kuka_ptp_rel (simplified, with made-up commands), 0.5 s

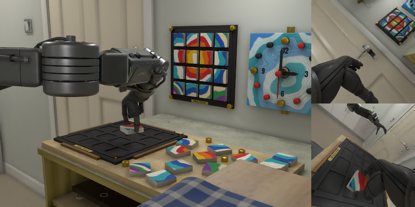R joints 90 60 -94 97 120 -64 -59, 493 -217 87, 0 -1 -100, 4 100 -1, 30, tips 13 9 105, 12 66 105, 5 37 53, -8 34 48, -18 34 43. L joints -21 53 22 128 21 -32 37, 500 379 130, 71 0 -71, -71 0 -71, 81, tips 13 10 103, 18 -89 104, 3 -90 105, -11 -90 102, -24 -88 86. Torso joints 628. Base. Camera 68 -1014 344, 52 83 -21, 84 -54 -1

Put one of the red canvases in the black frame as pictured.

R: PTP_REL {A1 -2.77, A2 -6.86, A3 -0.46, A4 -2.00, A5 0.17, A6 -0.79, A7 -6.83}
R: GRIP(15.4)
R: SET_ring({ring_x -0.9, ring_y 0.9, ring_z -0.9})
R: SET_little({little_x -0.5, little_y 1.7, little_z -0.5})
L: PTP_REL {A1 -0.08, A2 0.05, A3 0.16, A4 0.14, A5 0.07, A6 -0.10, A7 0.03}
